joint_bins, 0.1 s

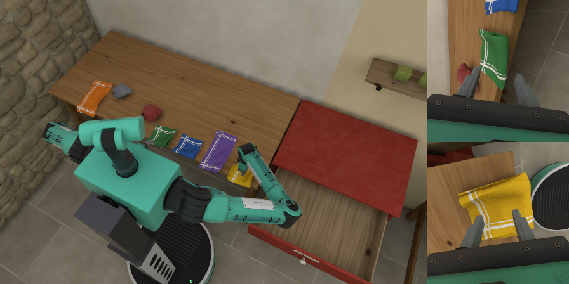R joints 44 52 -71 107 58 -80 142, 496 -278 860, 1 0 -100, -100 0 -1, 50. L joints 15 62 -82 129 -36 -69 11, 383 262 866, 82 0 -57, -57 -2 -82, 59. Torso joints 765. Base. Camera -223 -524 2385, 45 27 -85, 47 -88 -4

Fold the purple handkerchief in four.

125 129 127 137 116 131 138 122 128 128 128 128 128 128 128 136 128 128 128 128
